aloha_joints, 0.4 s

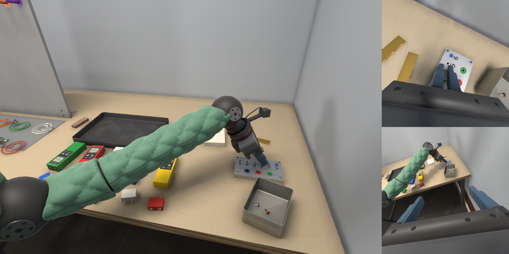R joints -1 26 -13 139 -136 68 -10, 572 -109 276, 57 66 -49, 74 -67 -3, 110. L joints 27 6 4 75 22 -71 149, 961 306 32, 53 -24 -81, -41 -91 0, 9. Torso joints 845. Camera 559 -88 479, 33 79 -52, 92 -40 -3
[0.479, 0.113, 0.066, 1.302, 0.381, -1.241, 2.606, 0.09, -0.024, 0.450, -0.225, 2.434, -2.370, 1.180, -0.176, 1.00, 0.845]

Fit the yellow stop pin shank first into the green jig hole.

[0.481, 0.113, 0.067, 1.321, 0.377, -1.263, 2.613, 0.06, -0.024, 0.450, -0.225, 2.435, -2.370, 1.181, -0.176, 1.00, 0.845]
